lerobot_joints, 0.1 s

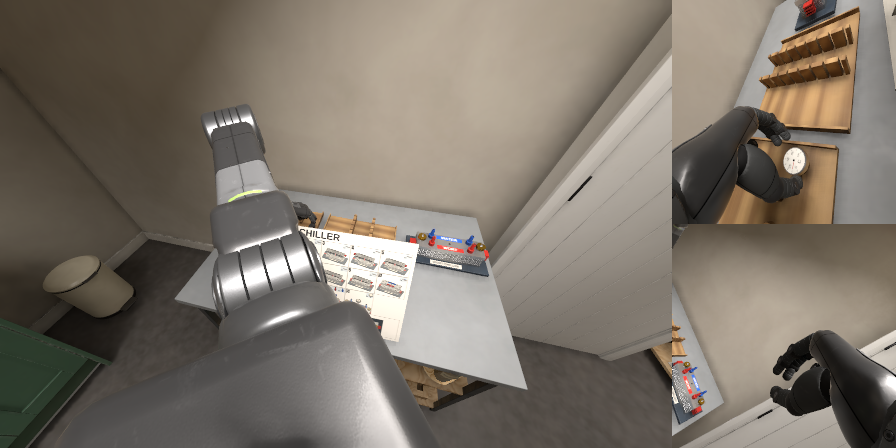R joints 100 43 -69 95 -52 46 133, 479 -29 583, 39 55 -74, -9 82 56, 14, tips 15 32 124, 24 61 126, 6 62 125, -10 40 66, -21 39 60. L joints 2 99 -86 71 54 41 45, 141 697 68, 0 0 -100, -100 -1 0, 50, tips 15 -14 124, 24 -79 125, 6 -79 125, -10 -40 66, -21 -39 59. Torso joints 366. Base. Head 67 44. Camera 24 78 701, 27 66 -70, 92 -39 0
{"right_j1.pos": 99.9, "right_j2.pos": 43.5, "right_j3.pos": -69.2, "right_j4.pos": 94.7, "right_j5.pos": -52.4, "right_j6.pos": 45.7, "right_j7.pos": 132.6, "right_grip.pos": 14, "right_thumb_x.pos": 15.3, "right_thumb_y.pos": 32.4, "right_thumb_z.pos": 124.4, "right_index_x.pos": 24.2, "right_index_y.pos": 60.9, "right_index_z.pos": 125.8, "right_middle_x.pos": 6.2, "right_middle_y.pos": 61.5, "right_middle_z.pos": 125.0, "right_ring_x.pos": -9.9, "right_ring_y.pos": 40.5, "right_ring_z.pos": 65.9, "right_little_x.pos": -21.0, "right_little_y.pos": 38.8, "right_little_z.pos": 59.8, "left_j1.pos": 1.9, "left_j2.pos": 99.4, "left_j3.pos": -86.5, "left_j4.pos": 71.4, "left_j5.pos": 53.9, "left_j6.pos": 41.1, "left_j7.pos": 45.2, "left_grip.pos": 52, "left_thumb_x.pos": 14.9, "left_thumb_y.pos": -14.4, "left_thumb_z.pos": 124.3, "left_index_x.pos": 23.7, "left_index_y.pos": -78.9, "left_index_z.pos": 125.4, "left_middle_x.pos": 6.4, "left_middle_y.pos": -79.2, "left_middle_z.pos": 125.2, "left_ring_x.pos": -10.1, "left_ring_y.pos": -40.4, "left_ring_z.pos": 66.3, "left_little_x.pos": -21.0, "left_little_y.pos": -39.1, "left_little_z.pos": 59.4, "t1.pos": 365.6, "forward.pos": 0.0, "left.pos": 0.0, "turn_left.pos": 0.0, "pan.pos": 67.1, "tilt.pos": 44.4}

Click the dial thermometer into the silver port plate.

{"right_j1.pos": 100.0, "right_j2.pos": 43.5, "right_j3.pos": -69.2, "right_j4.pos": 94.7, "right_j5.pos": -52.4, "right_j6.pos": 45.7, "right_j7.pos": 132.6, "right_grip.pos": 14, "right_thumb_x.pos": 15.3, "right_thumb_y.pos": 32.5, "right_thumb_z.pos": 124.4, "right_index_x.pos": 24.2, "right_index_y.pos": 60.9, "right_index_z.pos": 125.8, "right_middle_x.pos": 6.2, "right_middle_y.pos": 61.5, "right_middle_z.pos": 125.0, "right_ring_x.pos": -10.0, "right_ring_y.pos": 40.7, "right_ring_z.pos": 66.1, "right_little_x.pos": -20.7, "right_little_y.pos": 38.8, "right_little_z.pos": 59.8, "left_j1.pos": 1.8, "left_j2.pos": 97.0, "left_j3.pos": -86.4, "left_j4.pos": 69.0, "left_j5.pos": 53.8, "left_j6.pos": 41.1, "left_j7.pos": 45.1, "left_grip.pos": 52, "left_thumb_x.pos": 14.8, "left_thumb_y.pos": -14.6, "left_thumb_z.pos": 124.3, "left_index_x.pos": 23.6, "left_index_y.pos": -78.5, "left_index_z.pos": 125.4, "left_middle_x.pos": 6.5, "left_middle_y.pos": -79.3, "left_middle_z.pos": 125.1, "left_ring_x.pos": -10.1, "left_ring_y.pos": -40.4, "left_ring_z.pos": 66.5, "left_little_x.pos": -21.5, "left_little_y.pos": -38.7, "left_little_z.pos": 59.6, "t1.pos": 365.6, "forward.pos": 0.0, "left.pos": 0.0, "turn_left.pos": 0.0, "pan.pos": 67.1, "tilt.pos": 44.3}
